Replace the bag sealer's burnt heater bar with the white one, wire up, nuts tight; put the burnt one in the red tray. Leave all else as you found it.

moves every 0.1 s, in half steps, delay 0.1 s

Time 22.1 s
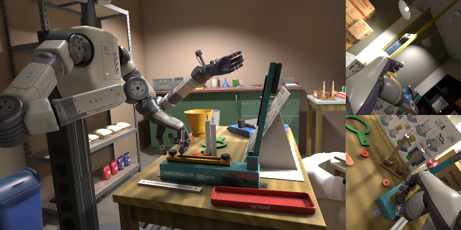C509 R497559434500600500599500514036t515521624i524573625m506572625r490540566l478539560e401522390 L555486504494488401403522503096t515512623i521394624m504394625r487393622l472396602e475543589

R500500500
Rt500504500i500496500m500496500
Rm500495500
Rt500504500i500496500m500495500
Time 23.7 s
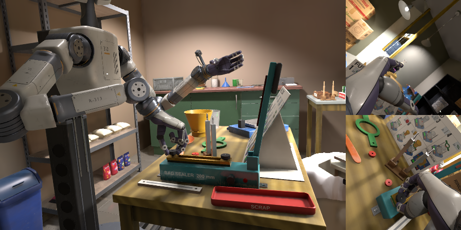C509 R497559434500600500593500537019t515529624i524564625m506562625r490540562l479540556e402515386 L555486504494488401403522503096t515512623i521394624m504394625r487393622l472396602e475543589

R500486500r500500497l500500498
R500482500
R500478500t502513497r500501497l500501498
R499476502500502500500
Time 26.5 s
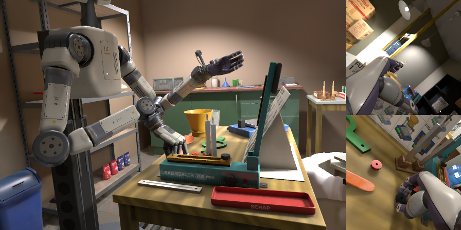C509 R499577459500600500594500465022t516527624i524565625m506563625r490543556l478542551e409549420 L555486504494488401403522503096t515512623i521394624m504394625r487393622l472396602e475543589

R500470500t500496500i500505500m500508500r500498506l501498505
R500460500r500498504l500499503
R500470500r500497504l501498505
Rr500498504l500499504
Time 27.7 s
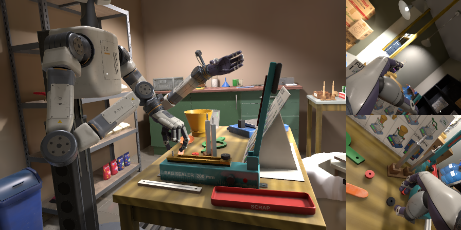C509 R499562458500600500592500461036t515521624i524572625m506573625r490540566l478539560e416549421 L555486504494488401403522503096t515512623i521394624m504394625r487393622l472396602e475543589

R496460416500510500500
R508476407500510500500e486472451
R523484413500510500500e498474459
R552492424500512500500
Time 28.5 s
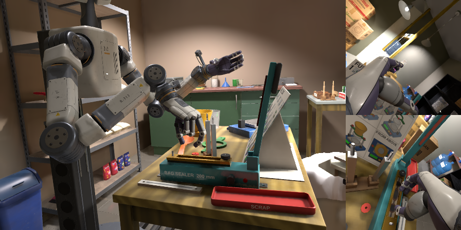C509 R513551429500600501585501447036t515521624i524572625m506573625r490540566l478539560e425542412 L555486504494488401403522503096t515512623i521394624m504394625r487393622l472396602e475543589

R594506459498510499500
R574510469498508499500
R551512477498506499500
R527510490
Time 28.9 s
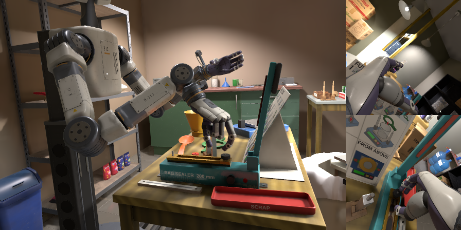C509 R532552421500600500581500442036t515521624i524572625m506573625r490540566l478539560e439539414 L555486504494488401403522503096t515512623i521394624m504394625r487393622l472396602e475543589

R510504497
R500500500500502500500
R500500500
hold
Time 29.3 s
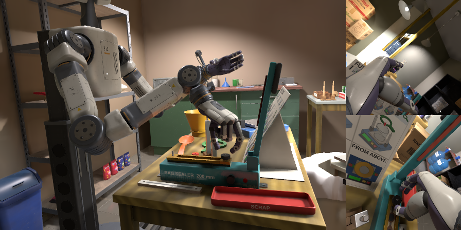C509 R535553419500600500580500440036t515521624i524572625m506573625r490540566l478539560e442539415 L555486504494488401403522503096t515512623i521394624m504394625r487393622l472396602e475543589

hold
R500510500
R500518500
R500526500
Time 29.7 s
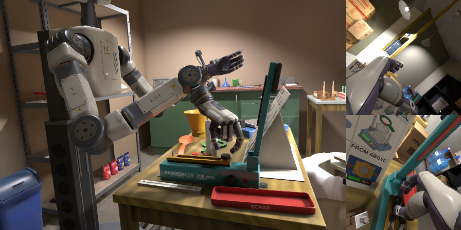C509 R535555419500600500580500440036t515521624i524572625m506573625r490540566l478539560e441539416 L555486504494488401403522503096t515512623i521394624m504394625r487393622l472396602e475543589

R500526500
R500524500
R500516500
R500508500
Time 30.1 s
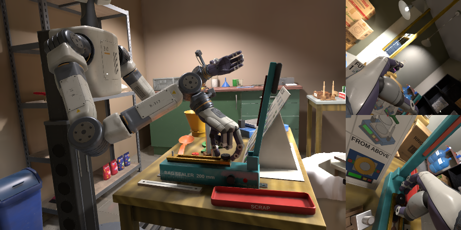C509 R535559419500600500580500440036t515521624i524572625m506573625r490540566l478539560e440540416 L555486504494488401403522503096t515512623i521394624m504394625r487393622l472396602e475543589

hold
hold
R500502500t500504500i500497500m500495500
R500498500
Rt500504500i500497500m500495500
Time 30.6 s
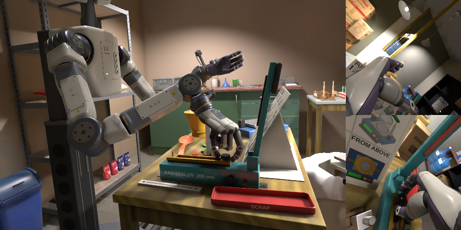C509 R535560419500600500580500440035t515522624i524571625m506571625r490540566l478539560e440540416 L555486504494488401403522503096t515512623i521394624m504394625r487393622l472396602e475543589

Rt500504500i500497500m500495500
Ri500497500m500495500
Rt500503500i500497501m500495500
Rt500501500i500497501m500498500
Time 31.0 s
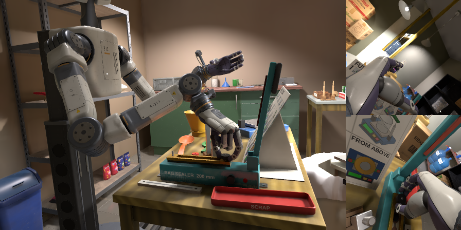C509 R535559419500600500580500440024t515527624i524567625m506564626r490540566l478539560e440540416 L555486504494488401403522503096t515512623i521394624m504394625r487393622l472396602e475543589

Rt500499500i500496500m500500499
Ri500494500
R500500500500492500500i500494500e494494488
R500500500500456500500t500506499i500497499m500497499e476484461
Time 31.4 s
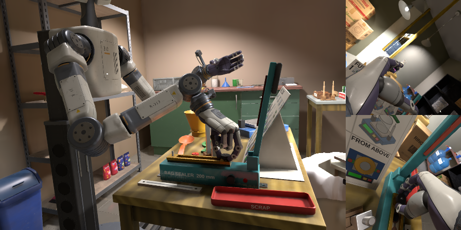C509 R536559419500600500580500440022t515526624i524562626m506564625r490540566l478539560e439540416 L555486504494488401403522503096t515512623i521394624m504394625r487393622l472396602e475543589

R498500499500418500500t501515496i499494497m500493498r500500498l501500498
R498500499501398498500t501520494i498492496m500491497r500500497
R498498499501392498500t501521493i498490496m500491496r500500497l501500497
R500498497501390498500t501523492i498489496m500489495r500500497
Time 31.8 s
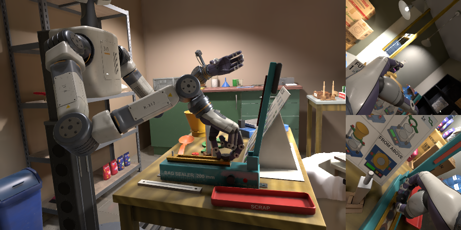C509 R535559419499600500599501484018t516529624i524561625m506563625r490540564l479539558e434535406 L555486504494488401403522503096t515512623i521394624m504394625r487393622l472396602e475543589

R500498497501392498500t501525491i498487495m500488494r500500497l500500498
R501498496501392498500t501528489i498486495m499486494r500500497l500500498e542464486
R502498497501400498500r500500497l500500498
R501496498501434498500l500501498
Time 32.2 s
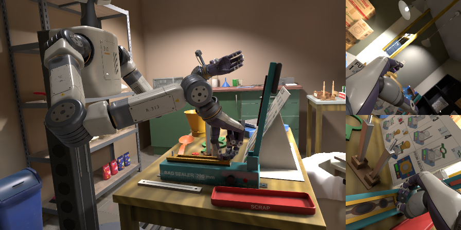C509 R535559419500600500576501565017t516530624i524561625m506563624r490540560l479540555e441525399 L555486504494488401403522503096t515512623i521394624m504394625r487393622l472396602e475543589

R501496498501474498500r500501498l500501498
hold
Rr499501498l500501498
R504498498500500500500t500521493i498490496m500489495
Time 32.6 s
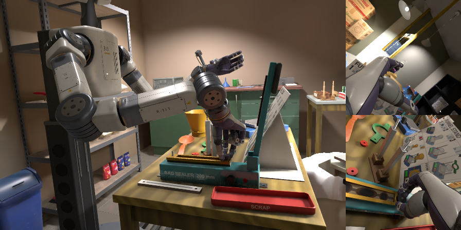C509 R535559419500600500562500579017t517530624i525561625m506563625r490541558l479541553e443524399 L555486504494488401403522503096t515512623i521394624m504394625r487393622l472396602e475543589

Rt500507498i499496499m500496499r500500501l501500500
R501498498500498500500t500499500i500501500m500501500l500499501
R501498498t500497500i500503500m500503500
R501498498500504500500t500496500i500505500m500505500
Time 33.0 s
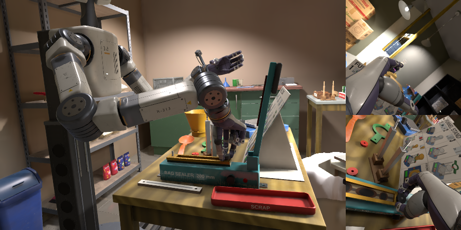C509 R535559419500600500561500579021t517528624i525563625m506564625r490541558l478541552e443524399 L555486504494488401403522503096t515512623i521394624m504394625r487393622l472396602e475543589

R501500498500542500500t498493500i500510500m500508500r500500502l501499502
R500502500499584502500i499508500m500506500l501498503
R497500500500606500500t498497500r500501504l501499505
R497498500501600498500i499501500r500500504l500500504
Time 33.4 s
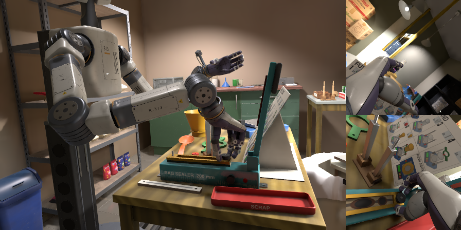C509 R535559419499600500587501550035t516521624i524572625m506572625r490541560l479539555e438525398 L555486504494488401403522503096t515512623i521394624m504394625r487393622l472396602e475543589

R493500500501564498500
R486500502r500500502l500500502
R482502514r500500502
R483500527
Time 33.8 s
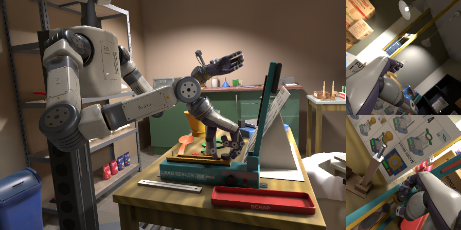C509 R533559419500600500599500514036t515521624i524572625m506572625r490541564l479539559e431529399 L555486504494488401403522503096t515512623i521394624m504394625r487393622l472396602e475543589

R479502529m501499500
R468502521e477510501
R463502500m501494499e467504494
R464502482m500493499
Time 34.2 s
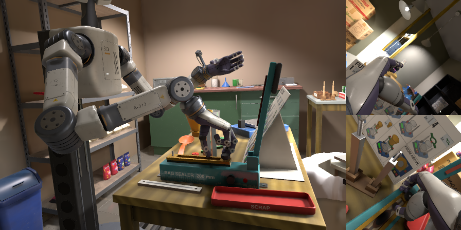C509 R528559424501600500599499515038t515521624i523572625m508576626r490541565l479539559e426531399 L555486504494487401403522503096t515512623i521394624m504394625r487393622l472396602e475543589

R478502465499502502500m499493499
R493504455
R505504449
R512506457m498503501
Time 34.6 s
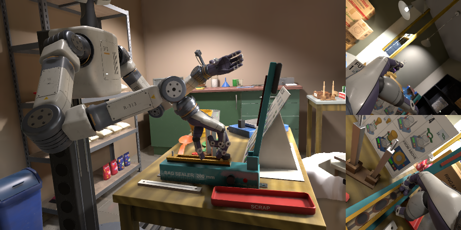C509 R525558418501600500599499514033t515521624i524571625m507567624r490541565l479539559e423529397 L555486504494488401403522503096t515512623i521394624m504394625r487393622l472396602e475543589

R523504465m499503501
R535504478i500507501m500503500
R539504501m501503500
R535504520i501509502
